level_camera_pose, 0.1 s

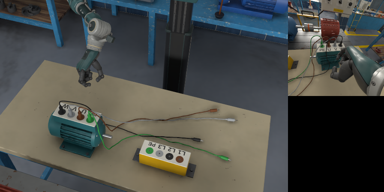R -196 953 912, 24 90 -36, -76 -6 -65, 14, tips 18 27 107, 18 68 108, 6 43 74, -9 40 66, -21 39 60. Base. Camera 1163, 0 75 67, 100 0 0
R451738478524590464424494435014t500500500i500500500m500500500r500500500l500500500 B500500500

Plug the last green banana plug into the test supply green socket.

R463739472524592469429494429014m500500499r500500499
